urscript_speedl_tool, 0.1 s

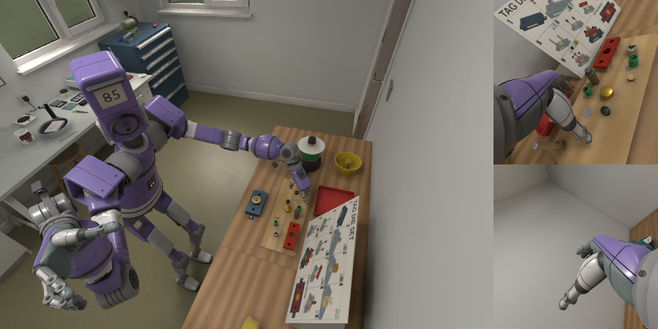R -277 381 170, 98 -16 -14, -15 -8 -99, 96, tips 15 -12 123, 21 106 124, 4 106 125, -13 107 122. L 179 960 708, 0 100 0, -53 0 85, 67, tips 15 9 124, 15 -101 125, 6 -44 74, -10 -40 66. Base. Camera 1009, -5 72 69, 100 7 0

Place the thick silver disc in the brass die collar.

speedl(in_tool([0.000, 0.000, 0.000, 0.00, 0.00, 0.00]), a=5) # right
rq_move(0) # right
set_thumb([0.000, 0.000, 0.000]) # right
set_index([0.000, 0.000, 0.000]) # right
set_middle([0.000, 0.000, 0.000]) # right
set_ring([0.000, 0.000, 0.000]) # right
speedl(in_tool([0.004, -0.001, 0.031, 0.00, 0.00, 0.03]), a=5) # left
rq_move(125) # left
set_thumb([0.001, -0.032, -0.024]) # left
set_index([0.000, 0.031, -0.002]) # left
set_middle([0.000, 0.000, 0.000]) # left
set_ring([0.000, 0.000, 0.000]) # left
set_base([0.000, 0.000, 0.00])
